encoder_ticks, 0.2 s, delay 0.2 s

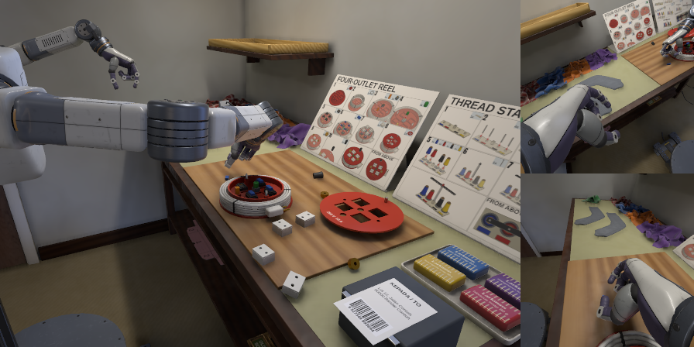R joints 87 42 -98 76 135 -57 -27, 577 -121 857, -40 31 -86, 58 81 2, 15, tips 17 26 106, 17 68 108, 7 43 73, -10 41 63, -22 41 57. L joints 69 96 -49 116 114 -68 16, 422 360 1030, -10 -36 -93, -97 23 2, 27, tips 15 -14 124, 21 -77 125, 6 -34 76, -9 -32 67, -20 -34 61. Torso joints 588. Base. Camera 162 -966 1225, 49 78 -39, 85 -53 0
3035,2523,938,2917,3584,1405,1736,15,17,26,106,17,68,108,7,43,73,-10,41,63,-22,41,57,2835,3143,1491,3368,3345,1277,2230,27,15,-14,124,21,-77,125,6,-34,76,-9,-32,67,-20,-34,61,588,0,0,2048

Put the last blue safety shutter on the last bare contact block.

3122,2542,854,3035,3420,1538,1798,15,17,26,106,17,68,108,7,43,74,-10,41,65,-21,40,59,2836,3143,1492,3368,3345,1276,2230,27,15,-14,124,21,-77,125,6,-34,77,-9,-32,67,-19,-34,62,588,0,0,2048
